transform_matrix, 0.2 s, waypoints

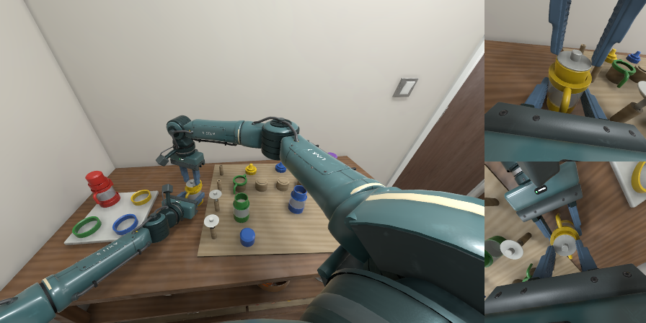R 594 -160 937, 0 1 -100, 84 55 0, 39. L 593 -158 865, 63 -72 -30, -76 -65 -1, 57. Base. Head -35 34. Camera 102 -51 1334, 68 -47 -56, -57 -82 0
right matrix: -0.546 0.838 0.000 0.594 0.838 0.546 0.007 -0.160 0.005 0.004 -1.000 0.937; gripper: 0.039
left matrix: 0.188 -0.756 0.627 0.593 -0.239 -0.655 -0.717 -0.158 0.953 -0.015 -0.304 0.865; gripper: 0.057
base: 0.000 0.000 0.000
head: -0.607 0.592

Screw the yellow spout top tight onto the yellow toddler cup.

right matrix: -0.553 0.833 0.008 0.594 0.833 0.553 0.002 -0.172 -0.003 0.007 -1.000 0.951; gripper: 0.078
left matrix: 0.188 -0.755 0.628 0.592 -0.239 -0.655 -0.717 -0.158 0.953 -0.015 -0.304 0.865; gripper: 0.048
head: -0.606 0.592
